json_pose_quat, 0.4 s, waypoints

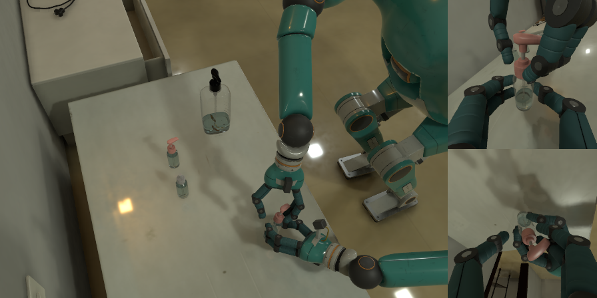R 611 212 546, 24 30 -92, -93 34 -14, 42, tips 0 -30 145, 12 29 146, -12 28 147. L 616 228 505, 53 -80 -26, -82 -42 -38, 22, tips 0 22 145, 12 -17 145, -12 -17 145. Camera 886 600 1455, -20 -55 -81, -94 35 0
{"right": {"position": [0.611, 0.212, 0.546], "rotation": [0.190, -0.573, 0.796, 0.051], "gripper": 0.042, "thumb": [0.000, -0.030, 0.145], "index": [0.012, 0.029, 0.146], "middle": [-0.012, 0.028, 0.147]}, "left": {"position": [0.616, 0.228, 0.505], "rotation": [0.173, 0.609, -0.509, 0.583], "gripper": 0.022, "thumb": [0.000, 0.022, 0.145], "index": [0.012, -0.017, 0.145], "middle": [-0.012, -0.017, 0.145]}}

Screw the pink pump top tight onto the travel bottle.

{"right": {"position": [0.604, 0.217, 0.546], "rotation": [0.180, -0.569, 0.802, 0.010], "gripper": 0.017, "thumb": [0.000, -0.016, 0.145], "index": [0.012, 0.016, 0.146], "middle": [-0.012, 0.015, 0.147]}, "left": {"position": [0.617, 0.227, 0.505], "rotation": [0.170, 0.610, -0.509, 0.583], "gripper": 0.008, "thumb": [0.000, -0.008, 0.130], "index": [0.012, 0.006, 0.135], "middle": [-0.012, 0.007, 0.134]}}
